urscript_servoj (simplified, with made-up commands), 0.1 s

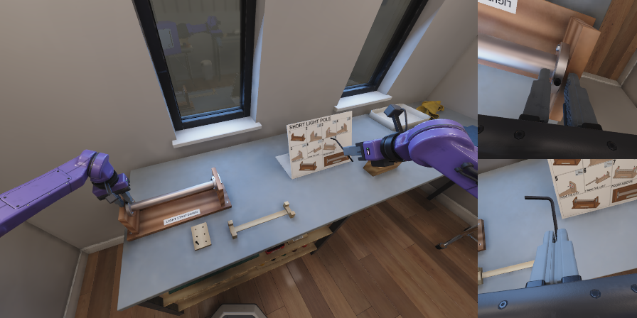R joints 124 89 71 122 -77 -71 -140, 532 -346 396, 68 18 -71, 25 -97 0, 3. L joints 87 76 82 96 60 94 -162, 487 438 173, 0 0 -100, -45 89 0, 20. Torso joints 841. Base. Head 0 45. Camera 132 0 760, 71 0 -71, 0 -100 0
right: servoj([2.1724, 1.5617, 1.2351, 2.1210, -1.3436, -1.2347, -2.4419])
right: rq_move(247)
left: servoj([1.5141, 1.3294, 1.4310, 1.6677, 1.0417, 1.6475, -2.8230])
left: rq_move(200)
set_torso([0.841])
set_base([0.000, 0.000, 0.0000])
set_head([0.0007, 0.7848])

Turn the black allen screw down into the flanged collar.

right: rq_move(254)
left: servoj([1.5166, 1.3296, 1.4321, 1.6695, 1.0404, 1.6520, -2.8188])
set_base([0.000, 0.000, -0.0001])
